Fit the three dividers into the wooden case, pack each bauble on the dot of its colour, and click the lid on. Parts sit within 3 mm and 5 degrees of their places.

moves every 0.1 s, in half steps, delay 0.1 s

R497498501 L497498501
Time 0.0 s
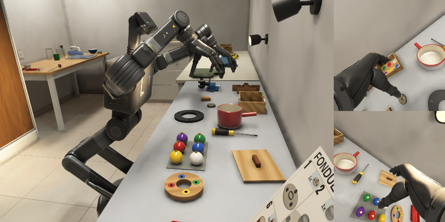C520 R539552492500600500597500475096t515488623i521606624m504606625r487607622l472604602e469537443 L574569582500600500403500525096t515512623i521394624m504394625r487393622l472396602e543548663

hold
Li501500500r500511501l500502501
Li502500500m501500500r500542494l502524507
Li502500500m502500500r502563467l506554496
Lr503549448l507560468
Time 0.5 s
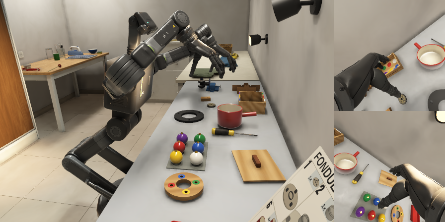C520 R539552492500600500597500475096t515488623i521606624m504606625r487607622l472604602e469537443 L573569582500600500403500525096t515512623i523395624m505394625r487425619l473413608e543548663

Lr502521458l505537455
Ll501510466
hold
L499498502i500502501r500499495l500499494
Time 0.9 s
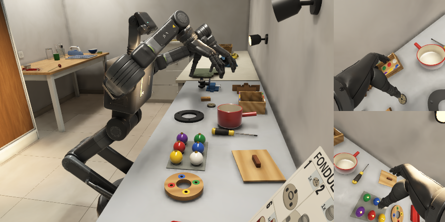C520 R539553492500600500597500475096t515488623i521606624m504606625r487607622l472604602e469537443 L573569582500600500403500525096t515512623i523394624m506394625r490461570l478462564e543548663

R483498489 L503504517500506500500t500494501i500509501m500506500l501499497
R461498470 L509512542500516500500t500489501i500514501m500512500
R434500448 L514522571500526500500t500488501i501512500m500512500
R414500434 L518528591500532500500t500487500i501510500m500512500
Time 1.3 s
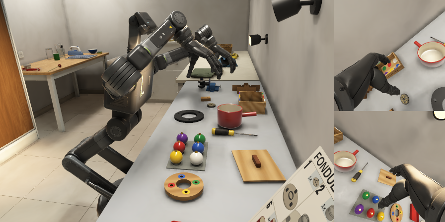C520 R533553487500600500597500475096t515488623i521606624m504606625r487607622l472604602e462540440 L575571589500600500406500534080t515502624i523408626m506405625r490460566l479461560e540552670

R404500427 L522534602498536499500t500488500i500511500m500512500
R405500425 L524536603498538499500t500487500i500511500m500512500
R404500422 L524536605500538500500t500488500i500511500m500512500
R404502422 L524536605500538500500t500489500i500512500m500512500
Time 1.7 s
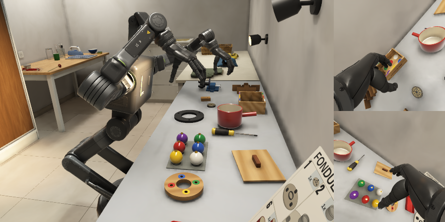C520 R517553474500600500597500475096t515488623i521606624m504606625r487607622l472604602e448548436 L579577606500600500416500554054t515488624i524420626m506418625r490460566l479461560e529559683

R402502422 L524536605501540498500t500490500i500513500m500512500
R402502422 L524536605501540498500t500491500i500512500m500512500
R403500424 L524536605501540498500t500490500i500506500m500505500
R406500423 L524536605500540500500t500492500i500504500m500505500
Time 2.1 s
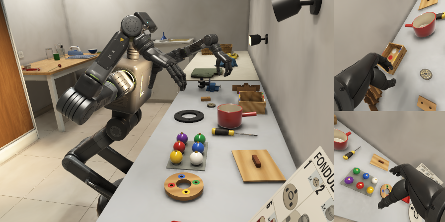C520 R498554459500600500597500475096t515488623i521606624m504606625r487607622l472604602e429559436 L584585627500600500432500573026t515476624i524436626m506433626r490460566l479461560e517564693

R404502422e440554518 L526538606500540500500t500496500m500504500e476502513
R404502422 L525536603500540500500t500499499i500502499m500502499
R406502423 L524534601501538498500t500493498i499504498m500504498r500500498l500500498
R411502426e444524524 L523534595503536499500t500499500i500499500m500501500r500501500l500500499
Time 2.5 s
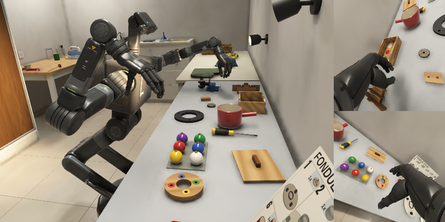C520 R480554444500600500597500475096t515488623i521606624m504606625r487607622l472604602e417570439 L589592647500600499454501589017t515470624i524439625m506437625r490459566l479461560e512565696

R422502436e443512526 L520530583503532499500l500500501
R436500449e451504523 L516524568500526500500t500502501r500500501l500500501
R458500466e470502512 L511516545500518500500
R481498484
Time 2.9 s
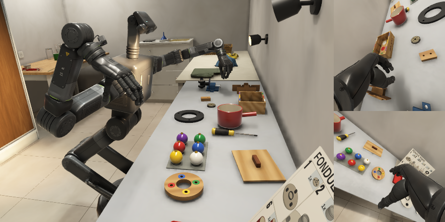C520 R465555432500600501597500475096t515488623i521606624m504606625r487607622l472604602e407573444 L593598662500600499472501596016t515469624i524438625m506438625r490460566l479461560e515566695

L503500504
hold
hold
B500501499
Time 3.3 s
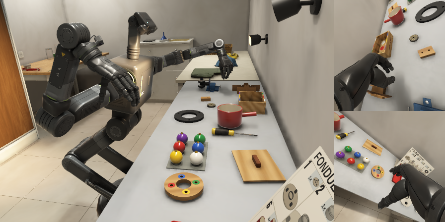C520 R464555431500600500597500475096t515488623i521606624m504606625r487607622l472604602e405573445 L593598664500600499474501597016t515469624i524438625m506438625r490460566l479461560e516566694

B498506495
B495515489
R500496504498500499500 B492525480
B490535473
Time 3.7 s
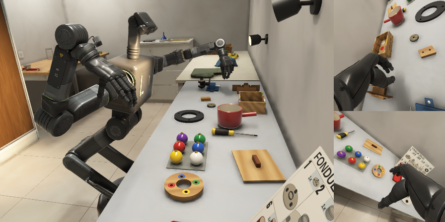C520 R461555433500600501596500472096t515488623i521606624m504606625r487607622l472604602e403573448 L595598664500600500476500597016t515469624i524438625m506438625r490460566l479461560e518566696

B488544466
B486551460
B484557455
B483561452
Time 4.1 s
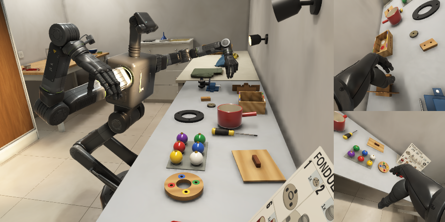C520 R446555454500600500593500462096t515488623i521606624m504606625r487607622l472604602e391573471 L604598668500600500487500599016t515469624i524438625m506438625r490460566l479461560e530566706

B483565450
B483566449
B483566449
B482565449
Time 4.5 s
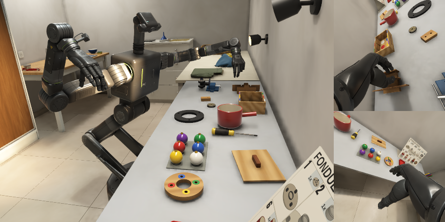C520 R426555488500600500585500447096t515488623i521606624m504606625r487607622l472604602e374573519 L618598672500600500504500600016t515469624i524438625m506438625r490460566l479461560e554566724

B483560452
B485555456
B487550461
R501502494 B488542467
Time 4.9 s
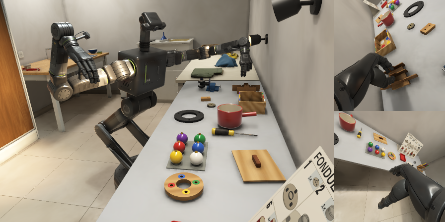C520 R416554513500600499578499437096t515488623i521606624m504606625r487607622l472604602e369573546 L629598674500600499516501599016t515469624i524438625m506438625r490460566l479461560e569566731

B490533474
B493524481
B496514490
hold
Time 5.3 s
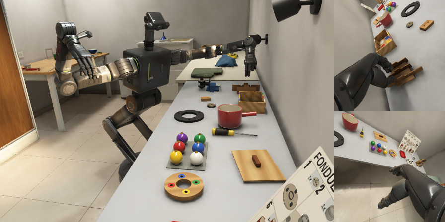C520 R412554530500600499573499432096t515488623i521606624m504606625r487607622l472604602e366574570 L636598674500600499523501597016t515469624i524438625m506438625r490460566l479461560e582566736

hold
hold
hold
hold
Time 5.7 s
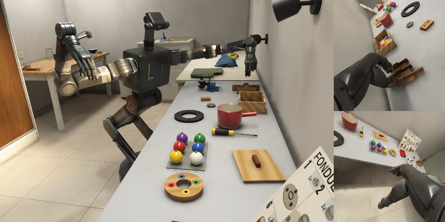C520 R412555529500600500573500432096t515488623i521606624m504606625r487607622l472604602e367574569 L636598673500600500523500597016t515469624i524438625m506438625r490460566l479461560e582566736

hold
hold
hold
L496522505
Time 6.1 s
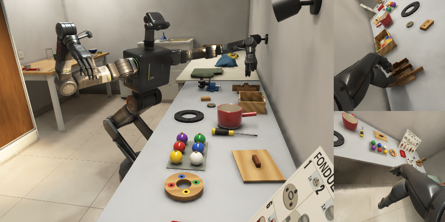C520 R412555529500600500573500432096t515488623i521606624m504606625r487607622l472604602e367573569 L636598673500600500523500597016t515469624i524438625m506438625r490460566l479461560e582566736

L491542509
L492546512
L497536507
L499536502
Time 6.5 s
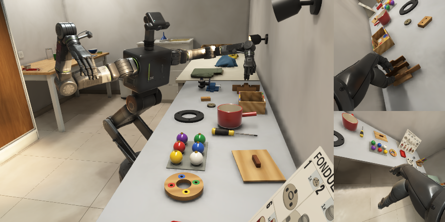C520 R412555529500600500573500432096t515488623i521606624m504606625r487607622l472604602e367573569 L635606675500600500523500597016t515469624i524438625m506438625r490460566l479461560e581568739

L500542500
L500538500
L500526500
L500512500
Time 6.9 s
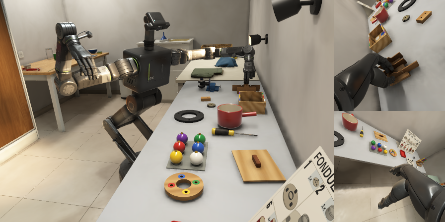C520 R412555529500600500573500432096t515488623i521606624m504606625r487607622l472604602e367573569 L635612675500600500523500597016t515469624i524438625m506438625r490460566l479461560e580569740

hold
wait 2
Lt500495500i500505500m500505500
hold
L501498498t500495500i500506500m500505500
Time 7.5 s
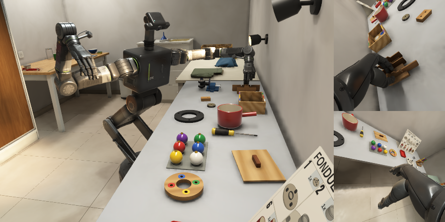C520 R412555529500600500573500432096t515488623i521606624m504606625r487607622l472604602e367573569 L635613675500600500523500597014t515468624i524439626m506439625r490460566l479461560e580569740

Lt500495500i500506500m500505500
Lt500496500i500506500m500505500
Lt500495500i500505500m500505500
L500494500t500497499i499502499m500501499
